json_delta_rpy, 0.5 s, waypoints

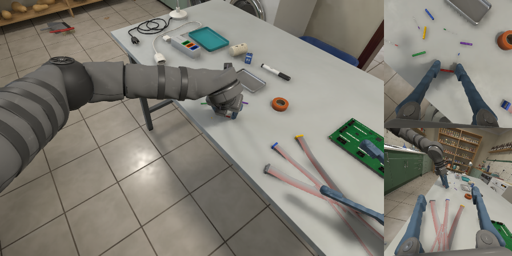R 433 -257 141, 60 80 -7, 75 -53 41, 124. L 657 35 19, 50 -6 -87, -11 -99 0, 42. Camera 112 14 584, 61 16 -77, 25 -97 -1

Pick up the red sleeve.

{"right": {"position": {"x": 0.1, "y": 0.0, "z": -0.1}}, "left": {"position": {"x": -0.2, "y": -0.4, "z": 2.8}, "rotation": {"roll": 0.1, "pitch": 0.0, "yaw": 0.0}, "grip": 0.27}}
